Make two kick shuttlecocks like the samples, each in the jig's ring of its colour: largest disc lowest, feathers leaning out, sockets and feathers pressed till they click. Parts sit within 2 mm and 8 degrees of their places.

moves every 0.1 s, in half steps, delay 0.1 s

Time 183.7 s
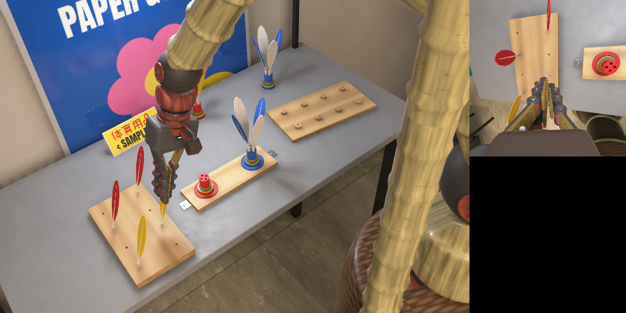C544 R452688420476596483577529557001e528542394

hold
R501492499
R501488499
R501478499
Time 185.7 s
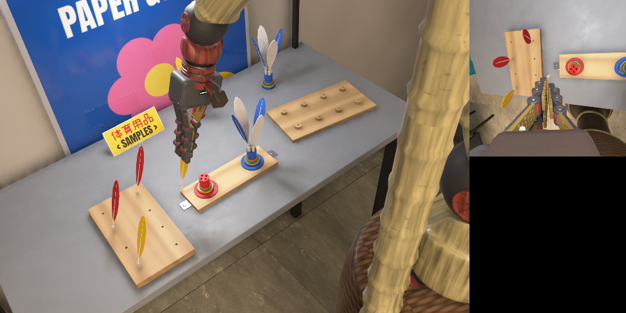C544 R466672436476595482576530557000e540535396

R553478560
R539490546
R525502526
R513506510
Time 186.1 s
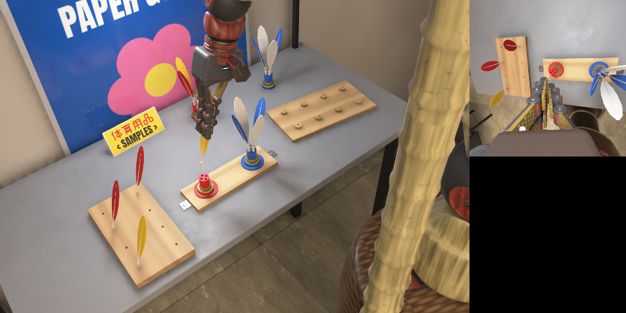C544 R475669448476595482576530557000e545533400

R504504501
hold
hold
R504496499
hold
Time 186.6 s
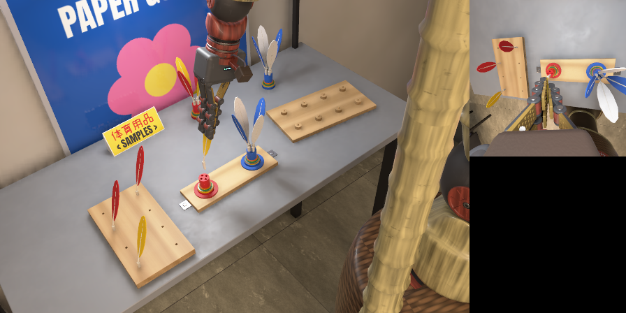C544 R476670449476596483576529558000e545534401

hold
R504508499500498500500
R506518497
R506522497500498500500
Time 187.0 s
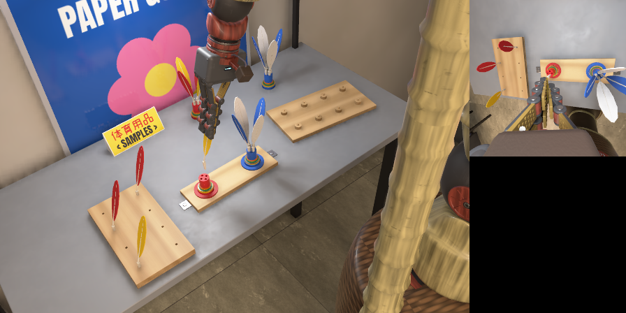C544 R476671449476596483576529558000e545534401

R501514499
R501506499
hold
hold
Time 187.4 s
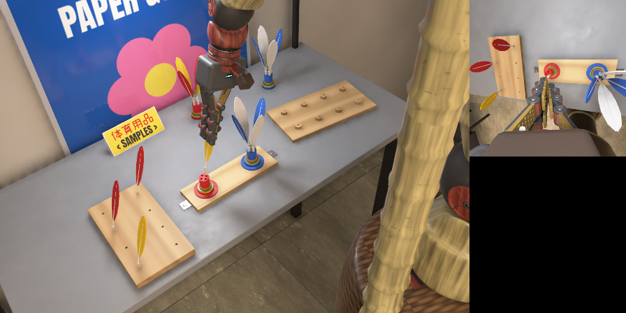C544 R476675448477596482576529558000e543536403

hold
R501498499
R500502500
R501506499
R503508500
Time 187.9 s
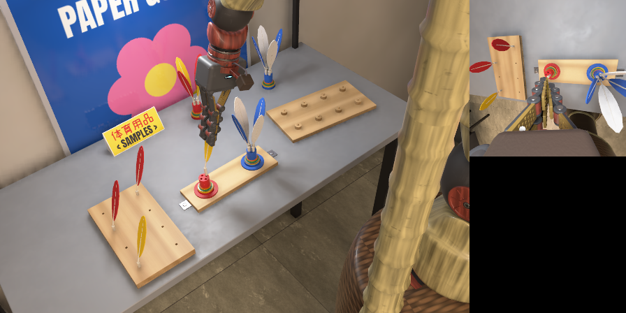C544 R476676448477596482576529558000e543536403

R504508499
R503508500
R503508497500500500500
R501508499
